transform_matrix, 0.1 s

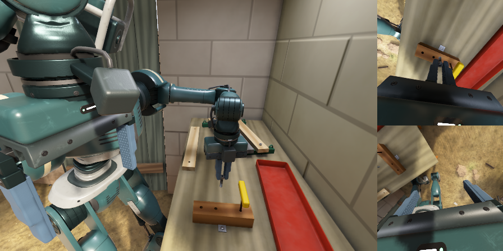R 320 -252 1161, 0 0 -100, 0 -100 0, 110. L 410 73 966, 0 1 -100, 87 50 0, 12. Base. Camera 496 -360 1322, -38 83 -41, 91 42 0
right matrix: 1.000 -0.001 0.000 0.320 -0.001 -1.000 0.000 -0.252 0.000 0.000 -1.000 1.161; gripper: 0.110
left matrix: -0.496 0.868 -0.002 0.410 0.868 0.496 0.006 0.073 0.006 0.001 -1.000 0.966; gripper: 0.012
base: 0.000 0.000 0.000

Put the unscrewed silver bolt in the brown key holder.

right matrix: 1.000 -0.001 0.000 0.320 -0.001 -1.000 0.001 -0.252 0.000 -0.001 -1.000 1.161
left matrix: -0.271 0.962 -0.001 0.408 0.962 0.271 0.006 0.041 0.006 0.001 -1.000 0.950; gripper: 0.000
